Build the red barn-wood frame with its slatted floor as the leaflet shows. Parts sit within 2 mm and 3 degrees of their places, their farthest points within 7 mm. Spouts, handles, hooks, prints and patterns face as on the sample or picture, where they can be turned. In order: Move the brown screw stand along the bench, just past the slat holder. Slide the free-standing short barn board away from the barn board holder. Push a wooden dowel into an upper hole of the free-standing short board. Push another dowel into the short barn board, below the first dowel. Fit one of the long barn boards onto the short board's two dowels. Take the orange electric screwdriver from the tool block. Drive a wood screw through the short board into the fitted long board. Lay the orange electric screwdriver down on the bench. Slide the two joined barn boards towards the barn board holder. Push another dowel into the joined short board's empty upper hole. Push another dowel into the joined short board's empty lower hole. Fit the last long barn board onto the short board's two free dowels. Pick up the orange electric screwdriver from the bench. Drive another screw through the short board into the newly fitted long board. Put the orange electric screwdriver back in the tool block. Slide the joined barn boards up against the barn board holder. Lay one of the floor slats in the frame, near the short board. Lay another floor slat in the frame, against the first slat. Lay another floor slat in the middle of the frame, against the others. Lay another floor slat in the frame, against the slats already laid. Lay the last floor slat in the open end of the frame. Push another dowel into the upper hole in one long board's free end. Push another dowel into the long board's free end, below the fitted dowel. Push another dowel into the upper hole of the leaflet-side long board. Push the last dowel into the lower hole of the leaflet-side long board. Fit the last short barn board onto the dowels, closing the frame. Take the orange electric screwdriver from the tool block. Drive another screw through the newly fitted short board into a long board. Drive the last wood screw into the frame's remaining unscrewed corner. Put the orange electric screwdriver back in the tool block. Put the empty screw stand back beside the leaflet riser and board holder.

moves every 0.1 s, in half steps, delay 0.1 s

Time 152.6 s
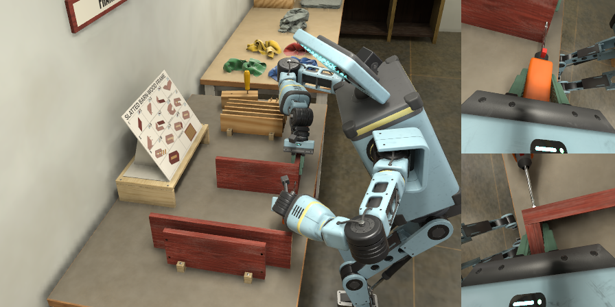C533 R555758607490591459403500523019e556696706 L547763566519565573597499477042e580706464

hold
R497500480498500500500 L509500531
hold
hold
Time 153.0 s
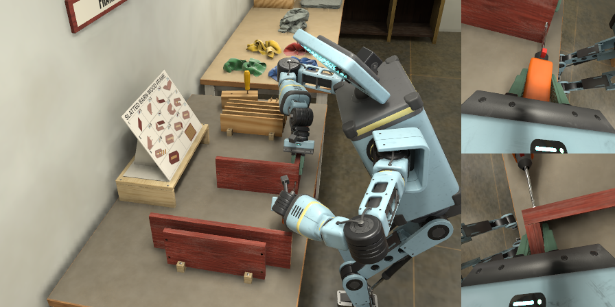C533 R555758607490591459403500523019e556696706 L547763566519565573597499476042e580706464

hold
hold
hold
hold
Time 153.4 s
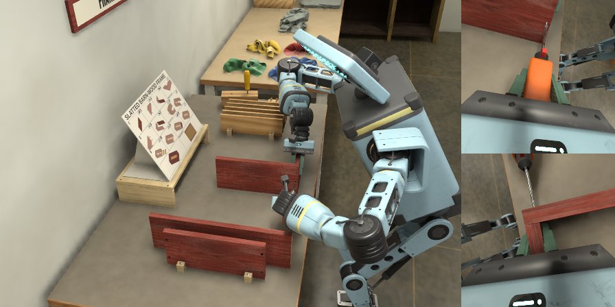C533 R555758607490591459403500523019e556696706 L547763566519565573597498477042e580706464

hold
hold
hold
L506502527
